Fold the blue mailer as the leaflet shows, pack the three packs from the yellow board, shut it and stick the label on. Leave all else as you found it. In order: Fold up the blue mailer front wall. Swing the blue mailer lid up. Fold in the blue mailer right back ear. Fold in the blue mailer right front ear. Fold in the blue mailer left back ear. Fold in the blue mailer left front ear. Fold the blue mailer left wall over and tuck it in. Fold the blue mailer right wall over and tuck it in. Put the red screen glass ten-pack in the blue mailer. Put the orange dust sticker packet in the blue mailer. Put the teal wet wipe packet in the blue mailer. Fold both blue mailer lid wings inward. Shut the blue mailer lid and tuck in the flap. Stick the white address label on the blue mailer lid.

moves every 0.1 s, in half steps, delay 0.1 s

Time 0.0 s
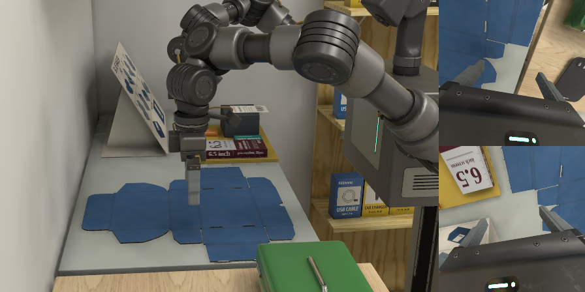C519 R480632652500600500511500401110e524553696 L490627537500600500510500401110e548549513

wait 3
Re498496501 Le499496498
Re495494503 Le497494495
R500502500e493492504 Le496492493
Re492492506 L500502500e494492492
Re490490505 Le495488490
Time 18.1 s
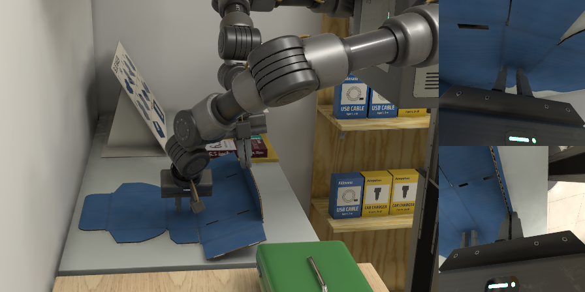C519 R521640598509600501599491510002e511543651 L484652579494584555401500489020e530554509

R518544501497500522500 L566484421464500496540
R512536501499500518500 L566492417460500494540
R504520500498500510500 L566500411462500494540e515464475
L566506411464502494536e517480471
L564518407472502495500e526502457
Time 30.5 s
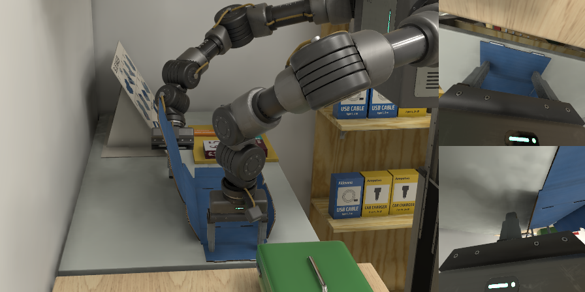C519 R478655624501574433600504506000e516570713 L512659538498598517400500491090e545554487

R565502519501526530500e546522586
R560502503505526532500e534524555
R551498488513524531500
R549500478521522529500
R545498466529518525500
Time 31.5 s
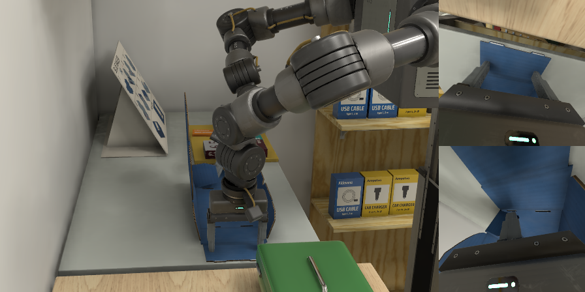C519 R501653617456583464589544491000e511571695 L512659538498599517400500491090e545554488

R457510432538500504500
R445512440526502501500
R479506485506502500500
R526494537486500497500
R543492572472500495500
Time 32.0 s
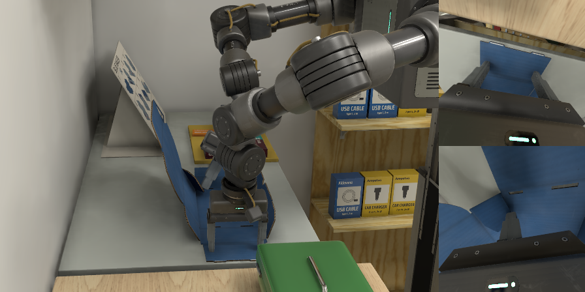C519 R496654606454587481589546499000e509567677 L512659538498598518400500491090e545554488

R526492581466500494500
R506490592479496485500e521492665
R501486604495492476500e522464641
R521488603501490476500e527462619
R552500594497492478500e539486612
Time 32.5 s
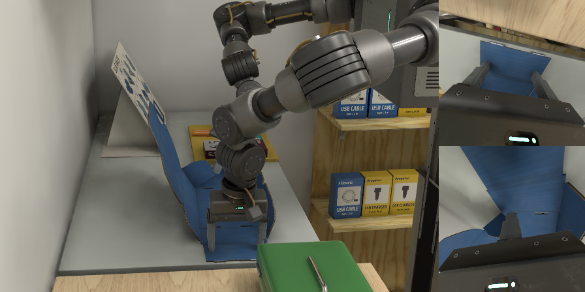C519 R501651628464587466593536495000e514565711 L512659538498599517400500491090e545554487

R585508574493492482500
R602510551489494484500
R615510525487494485500
R614512501487494485500
R586518458485494485500e510542494
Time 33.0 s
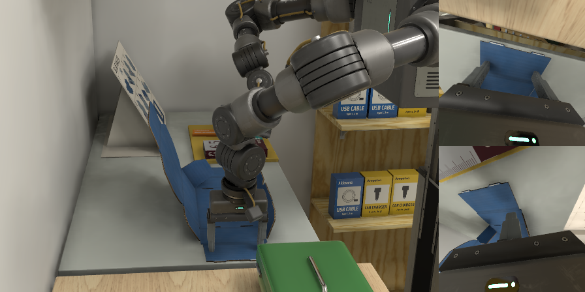C519 R523652641478588458597523498000e524570729 L512659538498599517400500491090e545554488

R549524426485494485500
R499522428489494486500
R460516460496496490500
R425506487504496494500
R410500496512496495500
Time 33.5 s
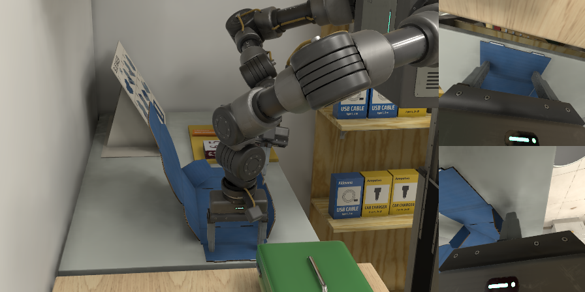C519 R528656630488586451599514501000e521574722 L512659538498598517400500491090e545554488

R409494476520496495500
R422494447526498495500
R446496420532498495500e441452343
R476500407534500498500
R514502409532500501500
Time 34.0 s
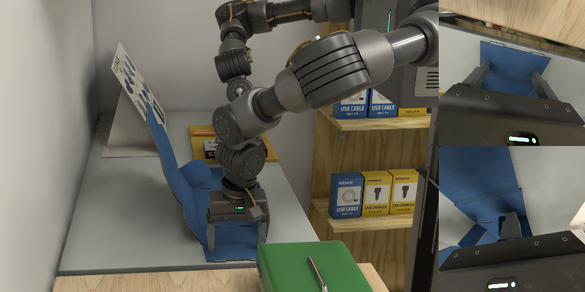C519 R512655620494594467599509506000e510564695 L512659538498599517401500489090e545554487

R536504416528500501540
R525502429518498497500
R491500438510498492500
R458500456503498488500
R445502470501498488500
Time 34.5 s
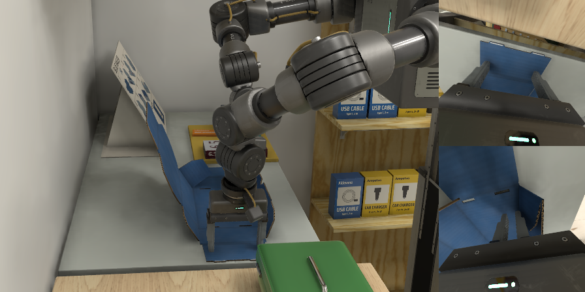C519 R514655603497598483600505508030e509563670 L512659538498598517401500489090e545554487

R457502484
hold
R494502496
hold
hold
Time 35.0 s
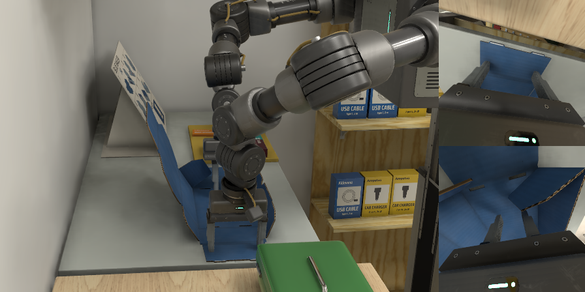C519 R508655600501598483600501509040e509562668 L512659538498598517401500489090e545554487

hold
hold
R498502500500500498500
hold
hold
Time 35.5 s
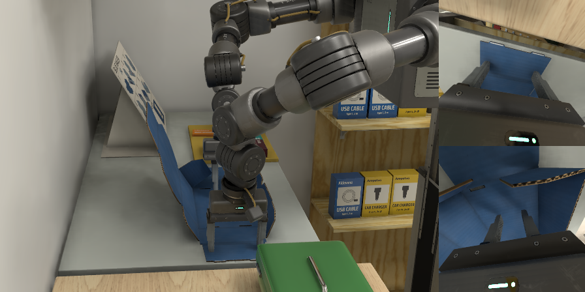C519 R508655601501598483600500509040e509562668 L512659538498598517401500489090e545554487

R494508496
R490516496500496500500
R490522496
R492520498
R496518498
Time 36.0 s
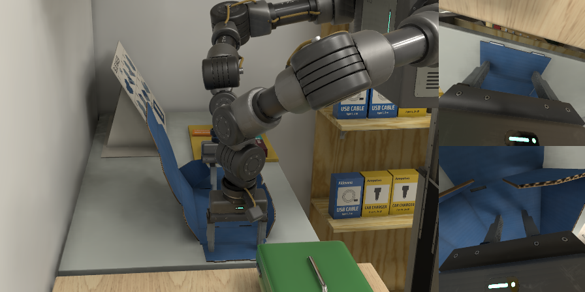C519 R507658600502598483599500510040e509564667 L512659538498598517401500489090e545554487

R498516498
R498516498
R498522498e502506494 L500518498500502500460
R498524498 L492498494506502500460
L479464485514502501460
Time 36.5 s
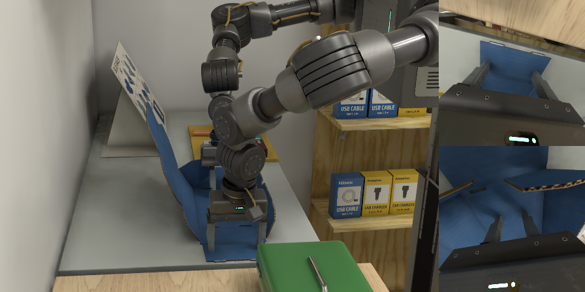C519 R507659600501598482599500510040e509564667 L512659538498599517401500489080e545554487

L447450480528500503460
L413458480538500504460
L391484483544500504460e494516506
L379496485544500506472
L380500495544500506500
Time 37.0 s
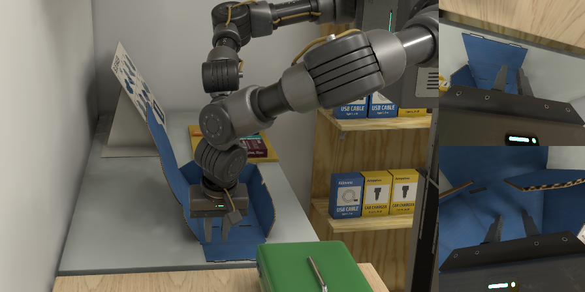C519 R507659600502599483599500510040e509564667 L497651534496591542401501490007e547555485

L386504507544500506500
L412510538536500504500
L449518572524500503500
L496520588512498503500
L533518575504496504500
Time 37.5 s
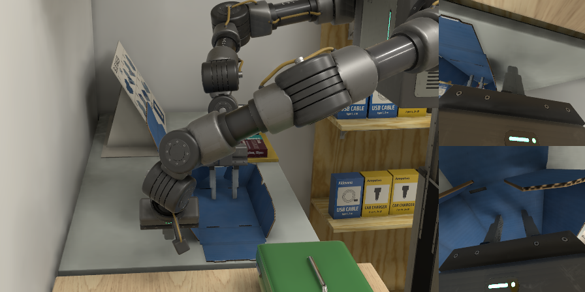C519 R507659600502599483599500510040e509564667 L477653542494575565400500490000e540567497

L560512539500490510500
L574508505499482518500e590508404
L578506489495476526500e604506399
L578516495491474528500
L559504511487474531500
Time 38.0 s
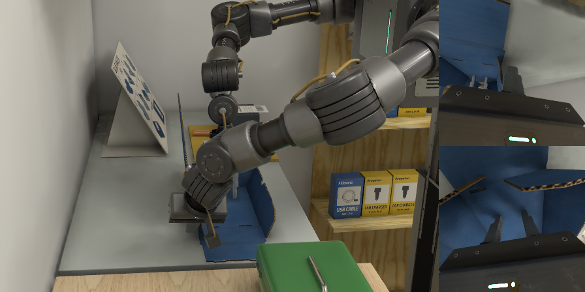C519 R507659600502599483599500510040e509564667 L492654548476574563403487479000e558569478

L551500524479474529500
L542498534471478523500
L536496542465484518500
L524494551460492510500
L515492557458496504500
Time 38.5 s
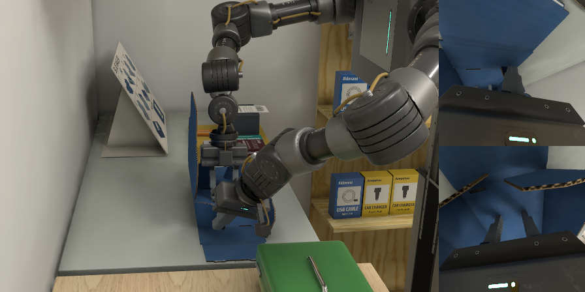C519 R507659600502599483599500510040e509564667 L504653555451577540413462468000e561572477

L497496562456500498500
L481504563454500494500e358468641
L455510562460500496500e369468652
L428514555468500497500
L453510526486500499500
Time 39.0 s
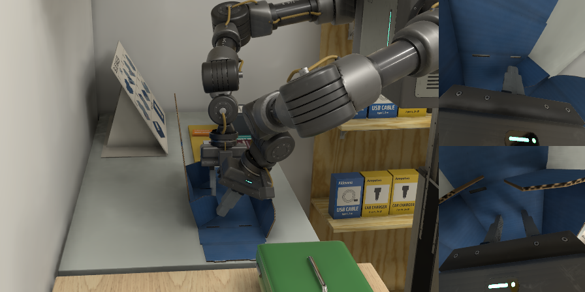C519 R507659600502599483599500510040e509564666 L501653570451586513413453482000e535567504

L511498483506500498500
L552492444524500499500
L551494426534500500500
L530494413530502495500
L518488401515506483500
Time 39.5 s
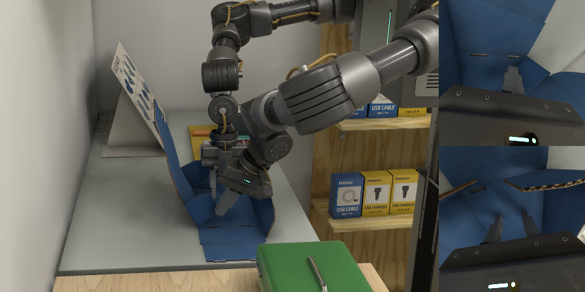C519 R507659600502599483599500510040e509564667 L505652563451585522413456477000e550568486

L508486418505508480500e549452442
L504492452e521466475
L497500484500502494500
hold
hold
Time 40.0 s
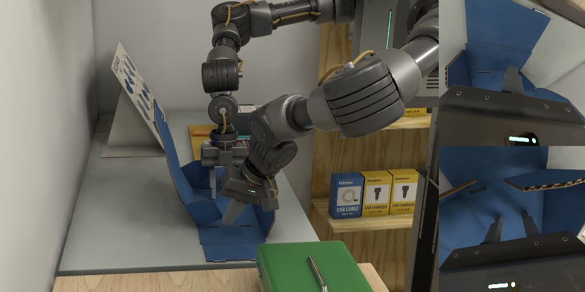C519 R507659600502599483599500510040e509564667 L507650550461588527409466479000e556562478

hold
hold
L494506498
L492508496
hold
L494504498
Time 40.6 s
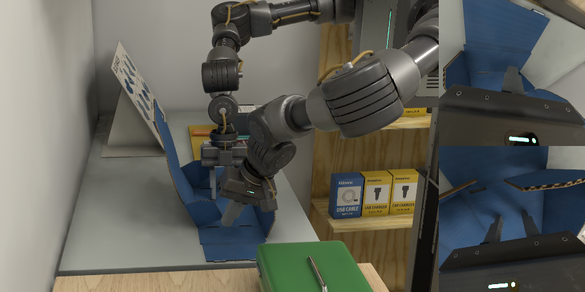C519 R507659600502599483599500510040e509564667 L507651550461588526409466479000e556563479

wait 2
L502502494
L531504473504502494500
L566504449507506488500
L596508450511506485500
L611510469513506487500
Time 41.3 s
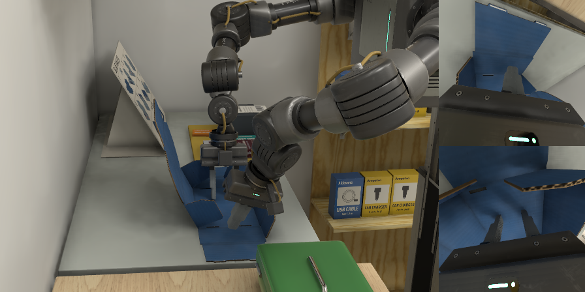C519 R507659600502598483599500510040e509564667 L515651544465589529407470480000e566562471

L618512497516506489500
L611512519516506489500e565512471
L577518557517506487500e512520497
L532524581517506487500e463530524
L483522567516506489500e445522532
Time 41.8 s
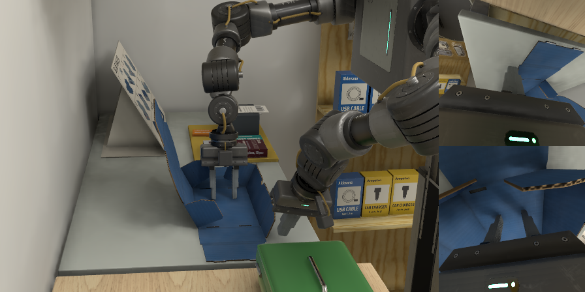C519 R507659600502599483599500510040e509564667 L539653548475587542404481481000e575566467

L451518530508504492500e453510526
L424508495498502492500e449490526
L411502486490502492500e434482537
L404496504482504491500
L411496532475504489500
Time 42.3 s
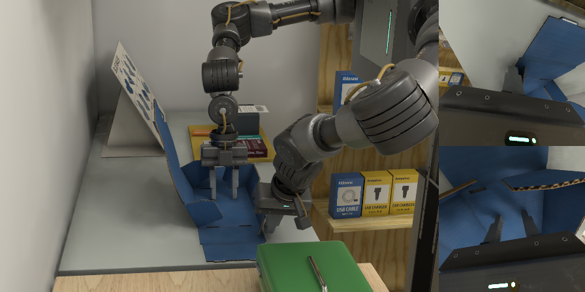C519 R507659600502599483599500510040e509564667 L526656553482588543402488484000e561564475

L431496565469502489500
L458502582468500491500
L494504590468500493500
L518506577474500497500
L507502522494500498500e477492531
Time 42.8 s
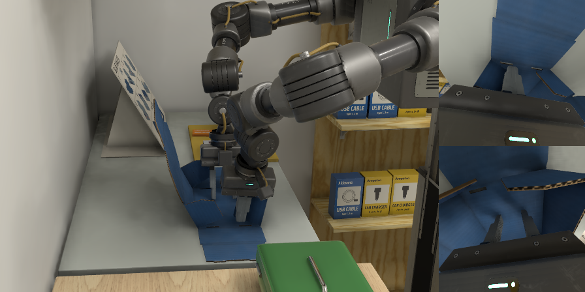C519 R507659600502599483599500510040e509564667 L516655569489597521401492487000e535562502

L482500457512502501500
L474496417520512503500
L486498421516526503500
L497496442506536504500
L498496464498540504500
